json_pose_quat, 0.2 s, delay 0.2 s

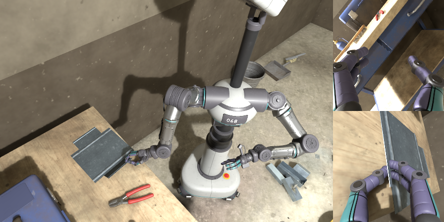R 319 -460 28, 14 -89 -43, -46 -44 77, 0, tips 0 -3 95, 8 4 96, -8 5 96. L 300 -39 5, 35 -93 -13, -66 -14 -74, 48, tips 0 30 97, 8 -29 97, -8 -29 97. Camera 809 -272 945, -65 -3 -76, -6 100 1
{"right": {"position": [0.319, -0.460, 0.028], "rotation": [0.501, 0.828, -0.167, 0.187], "gripper": 0.000, "thumb": [0.000, -0.003, 0.095], "index": [0.008, 0.004, 0.096], "middle": [-0.008, 0.005, 0.096]}, "left": {"position": [0.300, -0.039, 0.005], "rotation": [0.121, 0.387, -0.643, 0.649], "gripper": 0.048, "thumb": [0.000, 0.030, 0.097], "index": [0.008, -0.029, 0.097], "middle": [-0.008, -0.029, 0.097]}}

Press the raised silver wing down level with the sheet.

{"right": {"position": [0.316, -0.432, 0.028], "rotation": [0.502, 0.827, -0.171, 0.185], "thumb": [0.000, 0.023, 0.072], "index": [0.008, -0.018, 0.080], "middle": [-0.008, -0.019, 0.079]}, "left": {"gripper": 0.049, "index": [0.008, -0.030, 0.097], "middle": [-0.008, -0.030, 0.097]}}
